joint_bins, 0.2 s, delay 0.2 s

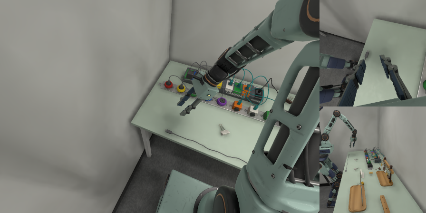R joints -8 27 6 116 31 50 50, 386 210 171, -23 40 -89, 86 51 0, 45. Torso joints 359. Base. Camera -14 163 724, 53 22 -82, 38 -92 0

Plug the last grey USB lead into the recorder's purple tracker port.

149 140 140 146 165 117 95 84 128 128 128 128
